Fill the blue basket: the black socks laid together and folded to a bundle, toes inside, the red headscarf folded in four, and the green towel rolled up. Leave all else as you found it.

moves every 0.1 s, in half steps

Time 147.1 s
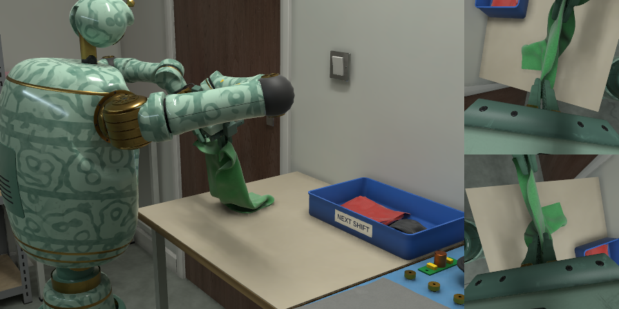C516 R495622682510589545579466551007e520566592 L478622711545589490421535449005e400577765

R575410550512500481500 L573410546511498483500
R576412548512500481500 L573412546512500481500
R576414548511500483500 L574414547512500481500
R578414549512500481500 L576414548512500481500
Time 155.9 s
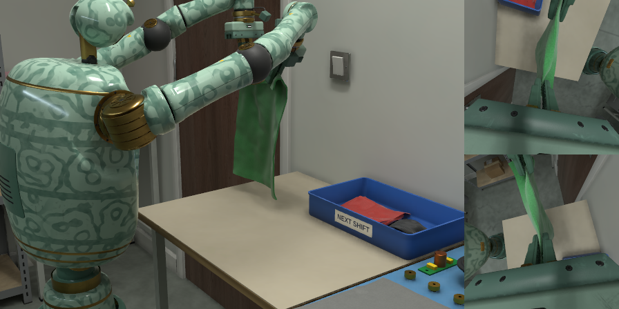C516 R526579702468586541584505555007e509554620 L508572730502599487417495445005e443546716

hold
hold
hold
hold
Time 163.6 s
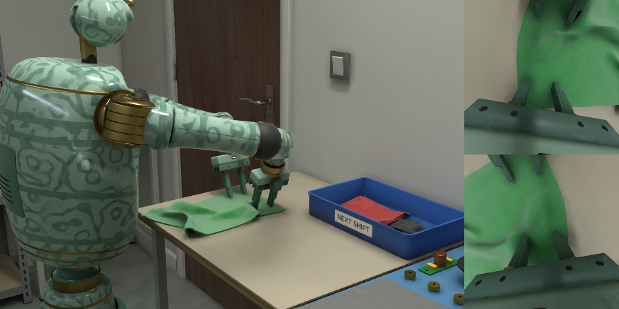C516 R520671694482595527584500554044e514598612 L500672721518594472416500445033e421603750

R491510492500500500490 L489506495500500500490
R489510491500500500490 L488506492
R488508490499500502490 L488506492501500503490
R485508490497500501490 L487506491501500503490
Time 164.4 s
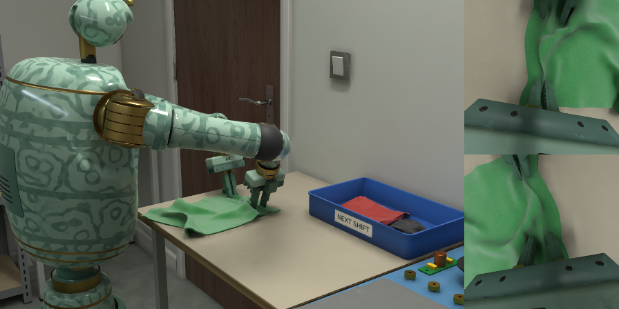C516 R516671692483594528584499554025e516598608 L495672719519595473416501445006e418603752

R493510496497500501500
R498510496497500501492 L497506498499500502490
R498510496497500501492
R498510496499500502495
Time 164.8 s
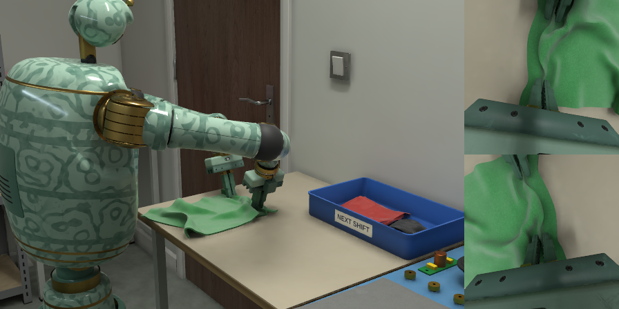C516 R515671691483594528584499554008e516598608 L495672719519594473416501445004e418603753

R497510498
hold
hold
hold
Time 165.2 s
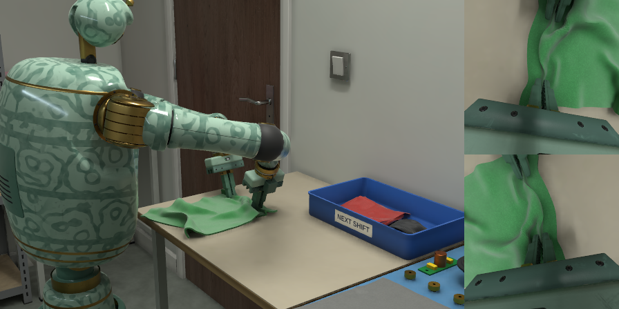C516 R515671691482594528584500554007e516598608 L495672719519595473416501445004e418603753

hold
hold
R494480494500500496500 L495478497501500498500
R491446492503500492500 L493444493503500495500
R493404493508500488500 L494400494506500490500
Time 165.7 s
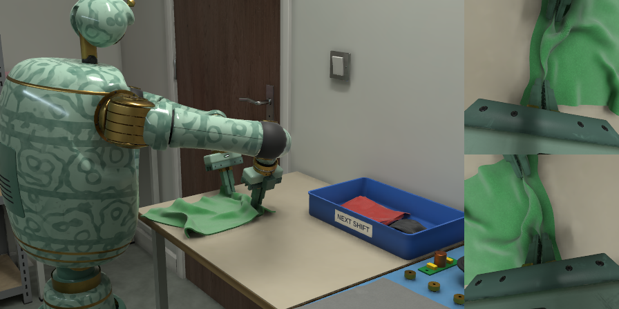C516 R514667691485595529584497554005e517595606 L495667718520594474416503445004e416600754

R495376492509500487500 L496376495509500487500
R504364498509500487500 L506366502510502485500
R513364506509500487500 L515366507509502487500
R523366512509500487500 L525368513509500487500
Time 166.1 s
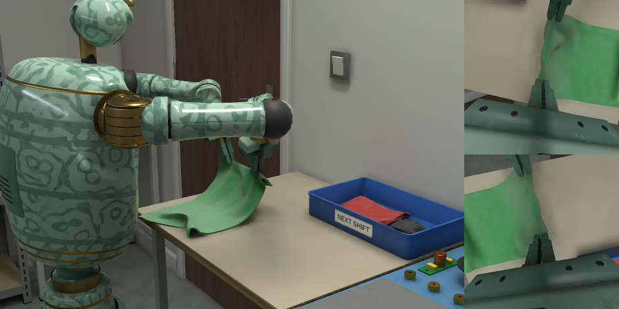C516 R515640690494594535583485553005e520581600 L496641718530593480417515446004e414587759

R531368518510500485500 L533370519510500485500
R540372523510500485500 L542374524510500485500
R547378527510498485500 L548378528511500486500
R554382534510498485500 L557382534511500486500
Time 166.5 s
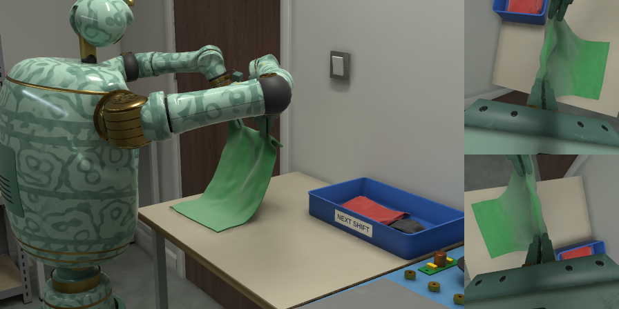C516 R523614695504591541581473552005e519567601 L504615723539591486419527448004e416573757

R559386538510500485500 L562386537510500485500
R564390541510502485500 L567390540510500485500
R567396543511502483500 L567396543511498483500
R566410542510500485500 L566408542511498483500
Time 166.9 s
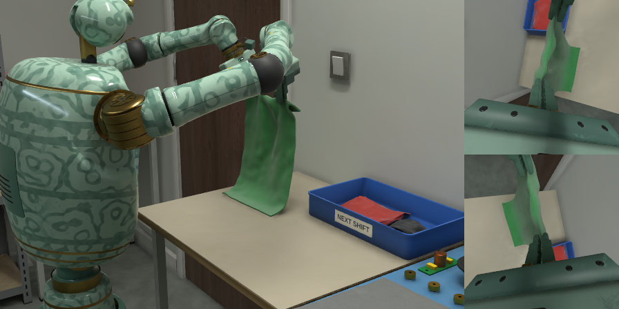C516 R536591703513587547578462550005e515557608 L517592731548588492422538450004e423562751

R559424538509500487500 L561422539509500487500
R548442533506500490500 L549440531506500490500
R536458525505500492500 L535458523505498492500
R520478513 L520478513504498493500
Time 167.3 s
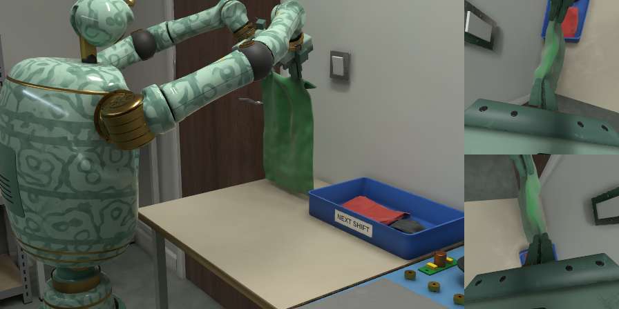C516 R546578710518584551575455549005e509552619 L528579738554584496425545452004e430556743

R507492504502502497500
L500498500
hold
hold
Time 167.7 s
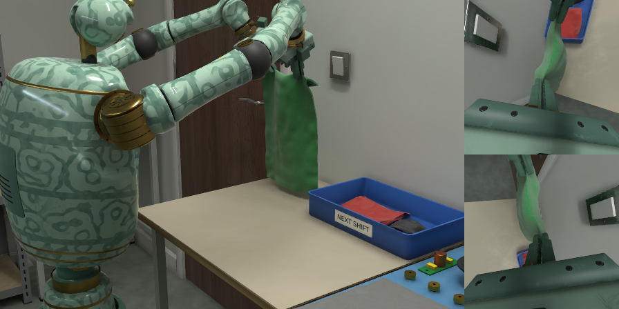C516 R547577710520584551574453548005e509552619 L529578739555583497426547452004e430556742

hold
hold
hold
R481516488499500502500 L481518488499500502500
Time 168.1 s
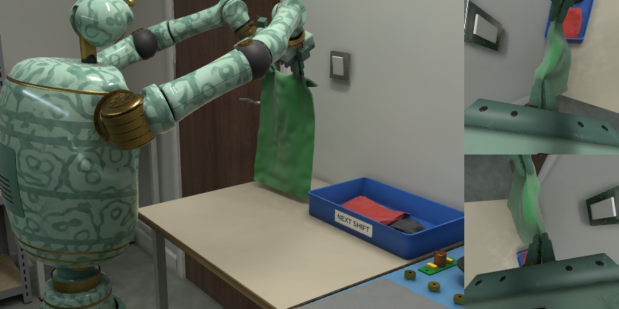C516 R547577710520584551574453548005e509552619 L529578739555583497426547452004e430556742

R461538475497500505500 L461540475497500505500
R440562460495500508500 L439562461494500510500
R425576450492498512500 L424578452491502513500
R418584446490498515500 L416588446490502515500
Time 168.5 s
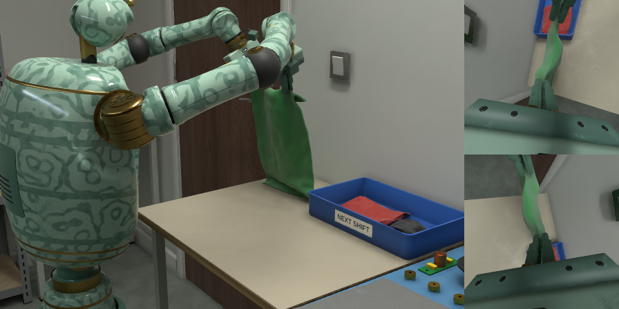C516 R536588703516586549576458549005e514556608 L518589732550586494424541450004e422561751

R417586445490500515500 L414590445490500515500
R417588445490500515500 L414590445490500515500
R417588445490500515500 L416588446490500515500
R417588445490500515500 L416588446490500515500
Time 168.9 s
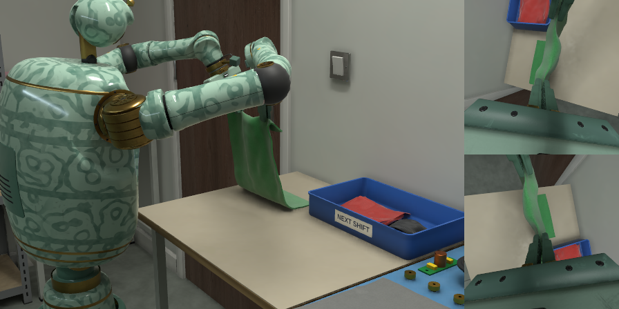C516 R520607692507590543580469551005e518563597 L501608721542590489420531448004e414569758

R416588446489500514500 L416590446489500517500
R416588446489500514500 L416590446489502517500
R416590446490500515500 L416590446490502515500
R418588446490498515500e506540480 L416588446490500515500
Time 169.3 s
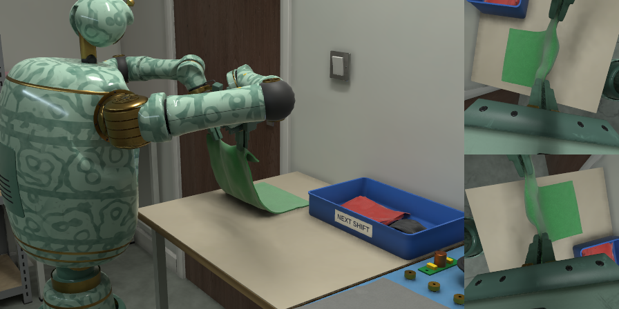C516 R502625682498593537583480553005e520571592 L484627710533593483418519447004e408579762

R418588446490498515500e503540488 L416588446490500515500
R417586447490500515500 L416588446490500515500
R417588447491500513500 L416588446490500515500
R417588447491500513500 L417586447491500513500
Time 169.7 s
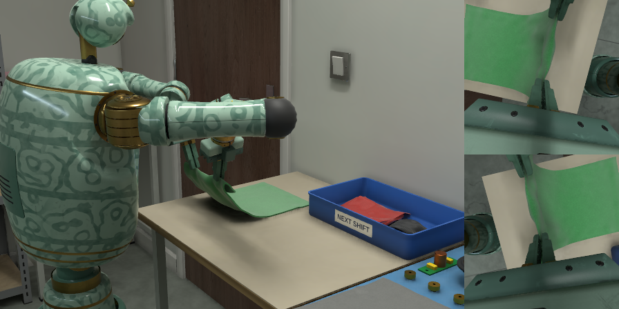C516 R486644671489594531584492554005e521581589 L467645699524594477416507446004e404589763

R422584451489500517500 L424584452490500515500
R449570468482500529500 L449570468482502529500
R483554486474500540500 L481554488473502542500
R515538510470500547500 L517538511470500547500
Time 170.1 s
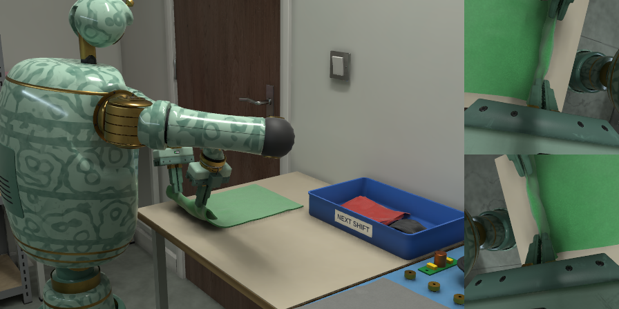C516 R475659664471594519583515553005e520591590 L456660692505594465417485446004e403598761

R535530523469498549500 L537530524470500547500
R539528527469498549500 L542528527470500547500
R536530525473500547500 L539530525471500546500
R526524519479502536500 L528526516476500534500
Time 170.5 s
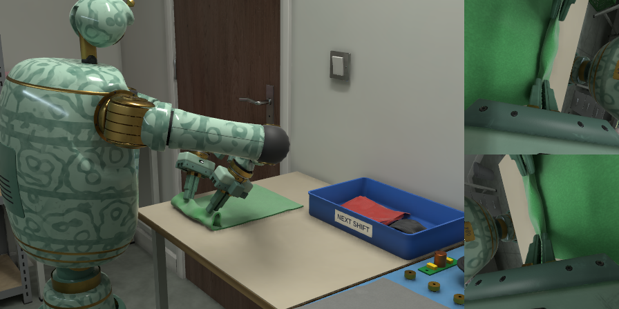C516 R482666669440580499571554546005e517598601 L464667697475580446429447454004e414603755

R516518512487502525515 L518520509483498523516
R507510504492500512500 L507510504492500512500
R502504501
hold
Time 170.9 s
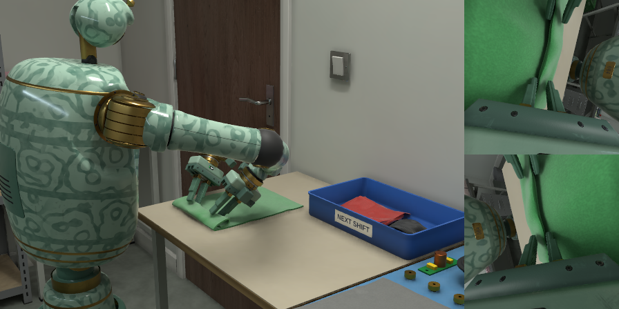C516 R485668670431572495564565541020e515601607 L466669698467572439435436459019e420605751

R502500501 L502500501
R512494508503500495500 L511496509505498496500
R524488515505500492500 L523490517505500492500
R529484518506500490500 L530486519506500490500
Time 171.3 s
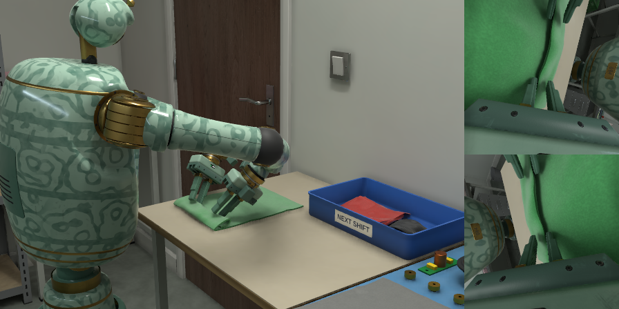C516 R487667672433574496566562543020e515600608 L469668700469574441434438457020e420604751

R527482517509500487508 L527482517509500487508
R513470506519500467500 L512468508522500469500
R496454495532500447514 L492452497535500449508
R472456480540500433500 L470454481541500436500
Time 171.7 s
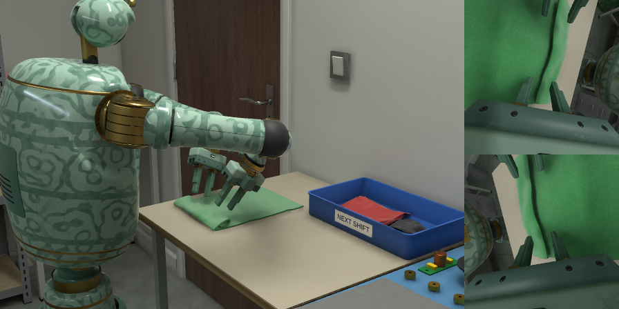C516 R490661673451587506577540550035e519593601 L472662702486587453423461450034e415598756

R454474468544500431503 L451472469541500431503
R449488468539500442500 L449488465536500440500
R458492476529500459500 L460494470525500457500
R475498487518500476500 L479498482513500475500
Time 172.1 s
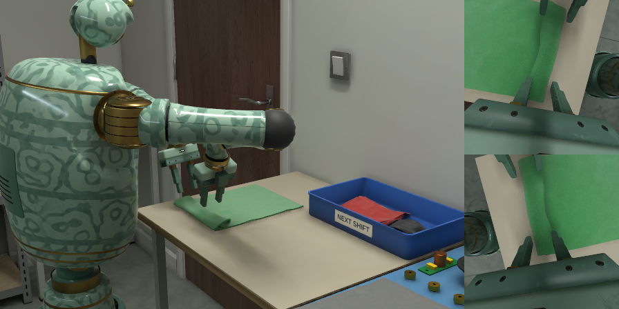C516 R481657668490594531584491554038e521586590 L463659696524594478416509446037e403595762

L492500495505500489500
hold
L498500499
R500498500500500500503 L498500499500500500503
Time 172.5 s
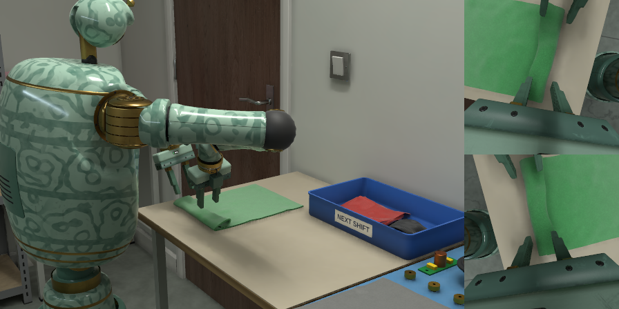C516 R480658667493594535583486554038e521587590 L462659695529593480417514446037e402595763

R498514499502500497500 L501516498502500497500
R497540498505502492503 L503540502505500492505
R497560498509502487500 L503558502508500488500
R497564498510500485488 L502562501509500487489
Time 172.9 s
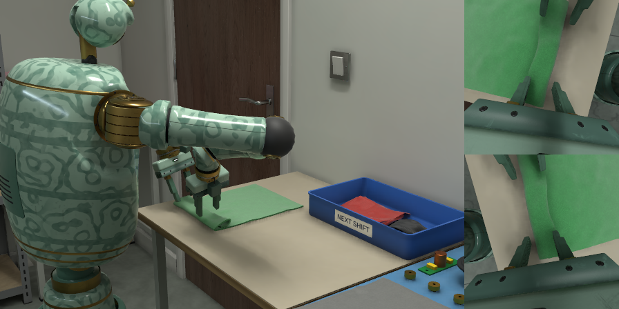C516 R480665667498593538583480553044e520592591 L462666696534593483418520447043e401600762

R500546500508500488500 L503546502508500488500
R505518503503500495481 L507518504504500493477
R510500506 L510498506
R512494508500500500490 L512496508500498500490
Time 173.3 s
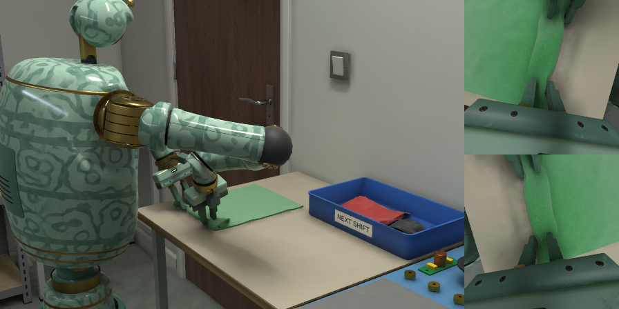C516 R481670667503591541581474552022e519596591 L463671696539591486419526448021e401604761

R512494508498500503490 L512496508498500503490
R513494506495500508494 L512494508496500510493
R510496504492500512494 L510494506494500513494
R503496502490500515500 L505496503490500515500
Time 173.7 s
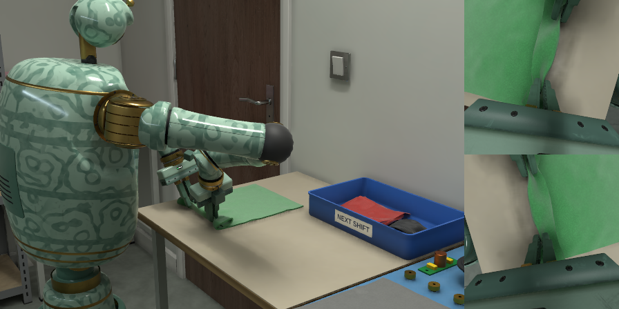C516 R483669669498593538582480553007e519594591 L466670698534593483418521447007e402602761

R502496501492500512500 L500498500492500512500
L500498500496500507500
R500490500492500509500 L497490501492500512500
R500476500483500523500 L494474498485500524500
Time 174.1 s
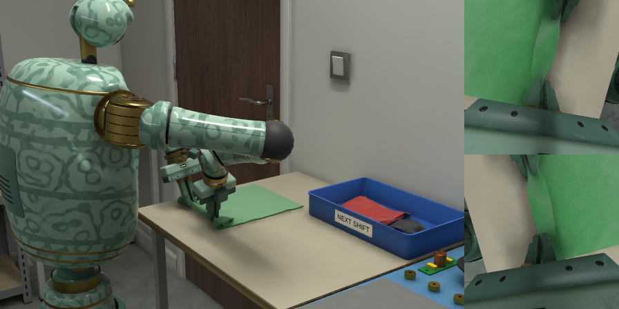C516 R483668669492594533584489554007e520593592 L466669698526594478417511446007e403600761

R495466497479500534500 L487466494480500532500
R485464490478500538500 L481464488476500537500
R495474497472500544500 L493476496474500545500
R522486514465498551500 L524486515469500552500
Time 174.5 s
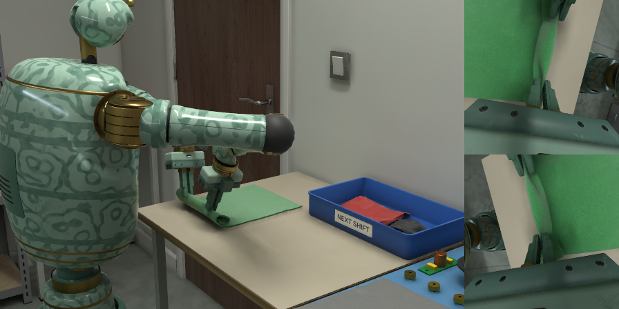C516 R482662668467593517583519552006e520589594 L463663697502593463418480446007e407597760

R541502529463498557500 L542502527465502556500
R543516530466500557500 L546518529463502555500
R533524523471500550500 L535526523467500548500
R521524516478500538490 L524524515476500537500
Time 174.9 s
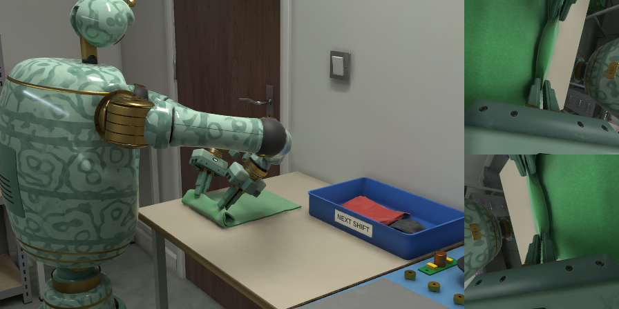C516 R491664674434575496567561543006e516596610 L472665702469575441433439457007e422600750

R511520509485500524520 L513520509485500524519
R503512502494500510500
L500504500501500503500
hold
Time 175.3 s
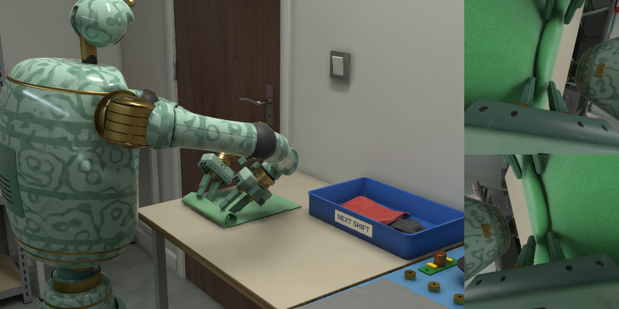C516 R492667675426567491559571538026e512600618 L474668703461566436441429462026e429603744

R505498503500500496500 L505498503502500497500
R519492512506500490500 L517494514508500488500
R529486518512500481500 L528488520512500481500
R533484519514500478500 L532484520513498480500
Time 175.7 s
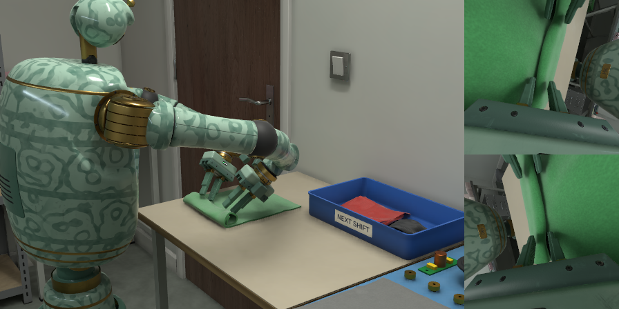C516 R495665677431572494564565541026e513598617 L477667705466572439436435459026e428601745

R526482514516500475508 L524480515516500475508
R508470503521500464500 L504470505524500466500
R489458491527500453500 L487456491529500454500
R472456480534502446509 L470456481534498446509
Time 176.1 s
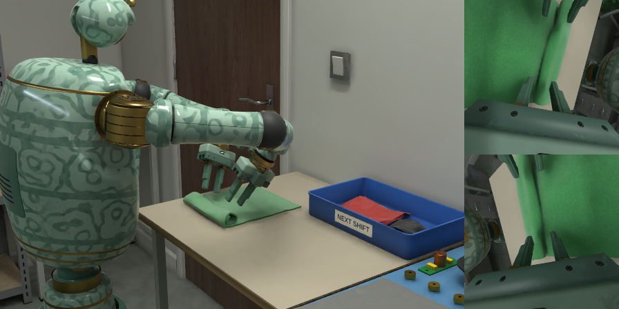C516 R498660678451587506577541549034e518590607 L479661707485587452423459450034e420595753

R456474469538502441500 L453472470538500441500
R443488463538500441503 L441488462537500443503
R446494470532498454500 L447494464527500453500
R461496480522500469500 L463496472517500466500
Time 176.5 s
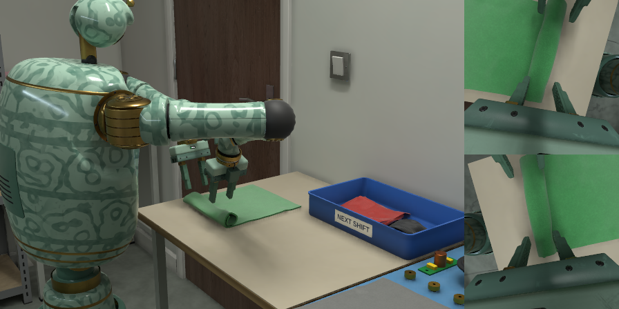C516 R488656672487595530584495554046e521581593 L469657701522595476416505445046e406590762

R480500490512500484500 L484500485509500482500
hold
L498500499
hold
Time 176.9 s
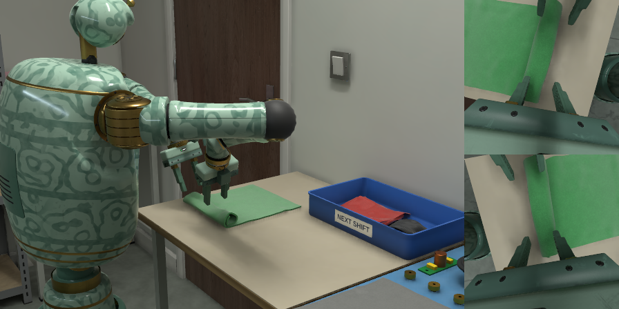C516 R485656670494593535583486554046e521581592 L467658699529594480417514446046e404591762

R500506500 L500506500
R503530502503500495500 L505530503503500495500
R505554503508500488500 L510554506508500488500
R503566502510500485500 L508566505510500485500
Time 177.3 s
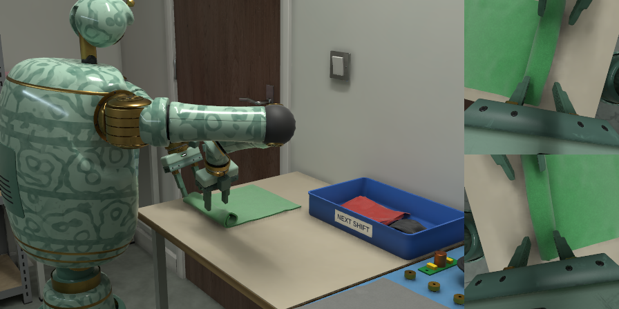C516 R486662671497593537583481553046e520585593 L468663699532593482418518446046e404594762

R503562502509502487487 L505560503509500487487
R507536504505502492500 L505534503505500492500
R510508504502500497489 L510508506502500497477
R511494505 L512496508
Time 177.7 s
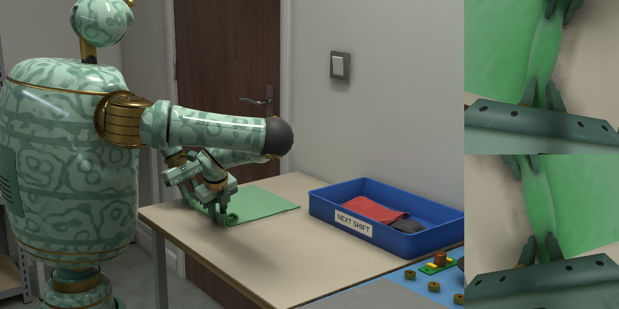C516 R487670672503591541581474552023e520591593 L469671700538591486419526447022e404600761

R513494506499500502490 L512496508499500502490
R512496508497500505490 L512494508497500505490
R510496506492500509493e501482510 L512494508494500510493
R507494504490500512493e501480513 L507496507491500513493
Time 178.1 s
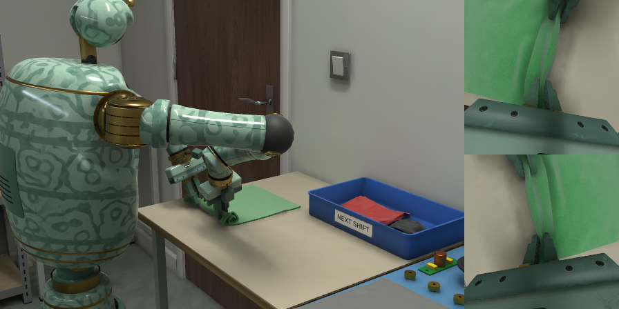C516 R490669673500592538582478553010e520589594 L472670702535592484418522447012e405598761

R503496502490500515495e502484508 L502498504491500513494
R500498500494500510495 L500498500495500508494
R495494497496500507495 L495496497496500507495
R478484486489500517500 L476484485489500517495
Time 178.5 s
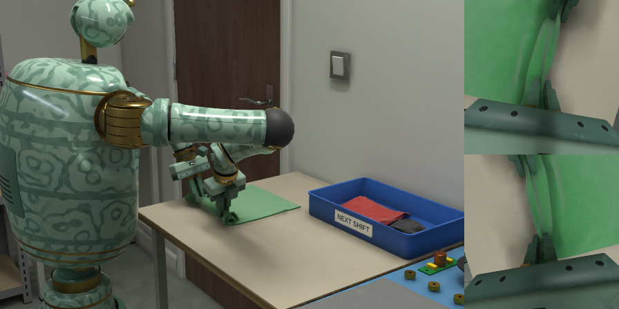C516 R490668673493594534583487554009e520587595 L472669702528594479417513446010e406597761

R463472476482500529500 L460472474482500529495
R456464472477500535500 L453464470477500535500
R463464476474498540500 L460466477476502542500
R496476495469498549500 L496478500471502550500
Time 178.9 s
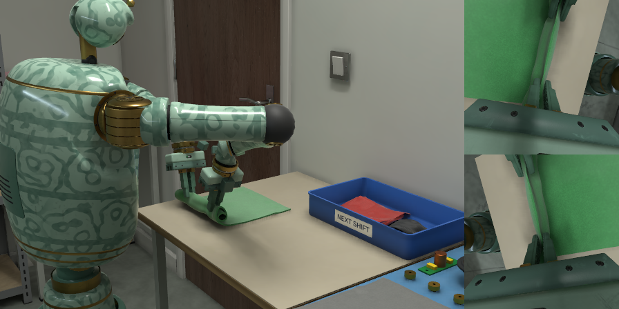C516 R482662668472594520584514553009e520584595 L464663697507594466417486446009e407594761

R529490518463500557500 L530492519466502557500
R543508530462500559500 L546510529463500557500
R541522529466500557500 L544520528466500554500
R527524522474500545500 L532524520473500542500
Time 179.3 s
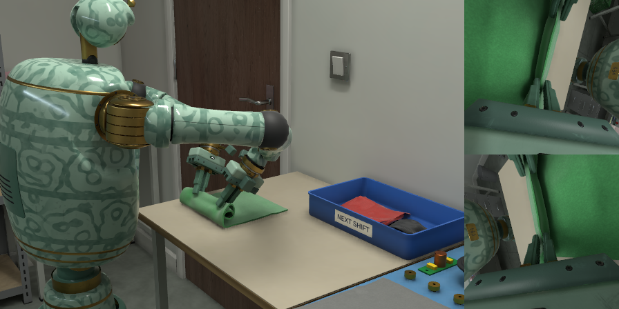C516 R490663673437578498569557544009e517592609 L471664702472577443431442456009e421597752

R516522512482500531520 L519522512481500530519
R507514504489500517500 L508516505490500515500
R502506501 L502508501497500505500
hold
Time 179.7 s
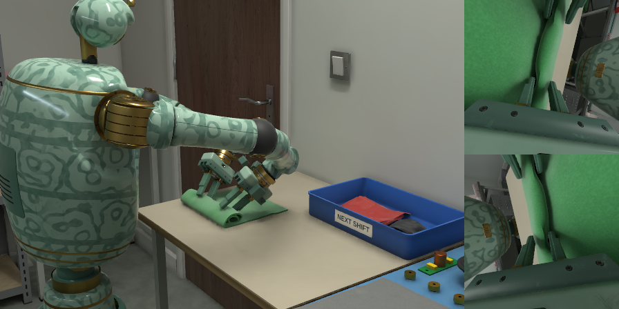C516 R492666675426566491559571538029e512598619 L474667703461566436441429462028e429601744

hold
R500500500
L500498500
L500498500
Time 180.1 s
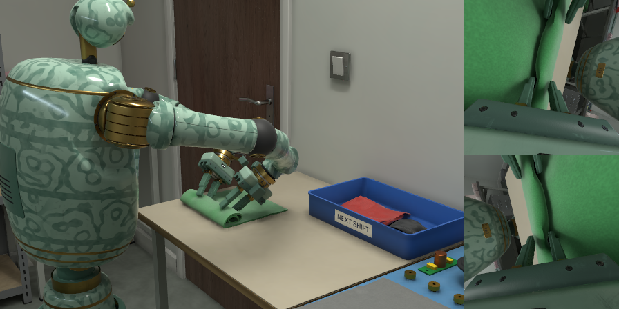C516 R492666675426567491559571538029e512598619 L474667703462567436441429462028e429601744

hold
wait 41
L500498500
R510494506504500493500 L510494506504500493500
R524488515510500485500 L524488515510500485500
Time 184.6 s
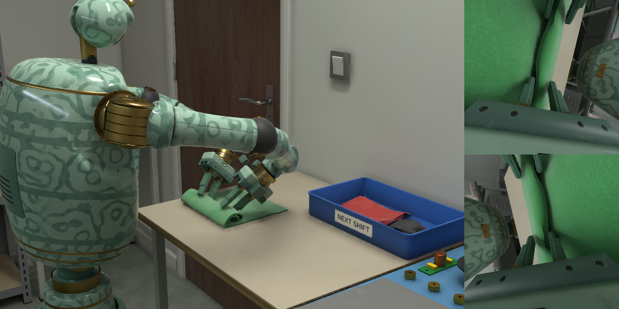C516 R494666676428569493562568539029e512598619 L475667704464569438438432460028e429601745

R532484520513500480500 L530484519513500480500
R530486519514500478507 L530484519513500480507
R515476510519500470500 L514476511519500470500
R496464495525500457500 L493464496527500458500
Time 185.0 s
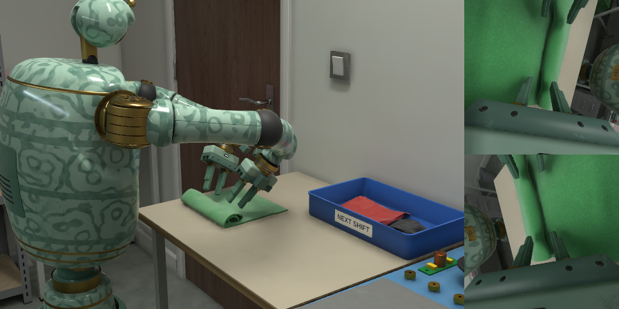C516 R499662679443582502573550547036e515592615 L480663708478582447427450453035e427596748

R481452485531500448508 L478452486532498449508
R464464475535500444500 L461464475535498444500
R449482465539500439500 L444482465538500441503
R443492463536500447500 L442492461532500447500
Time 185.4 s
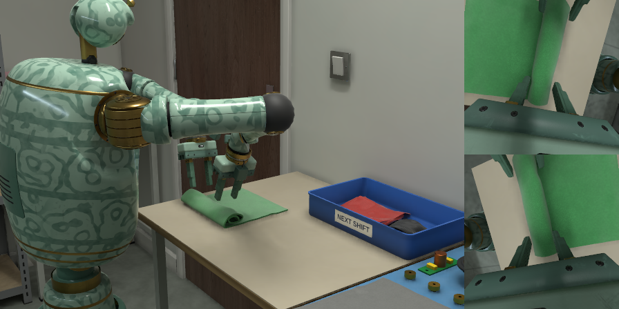C516 R491656673480595525584503554044e520579597 L471657702514595472416496445046e410588760

R451494473527500461500 L455494467524500458500
R469498485517500477500 L472498480513500475500
R487500494506500490503
R498500499501500498500
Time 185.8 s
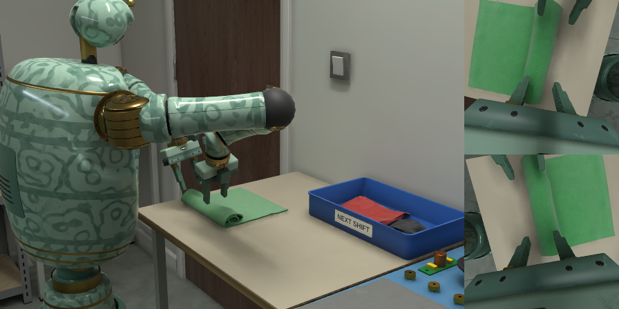C516 R485656670494594535583485554047e521576594 L467657699529594480417514446046e405587763

hold
hold
hold
R503528502503500495500 L504528500504500493500
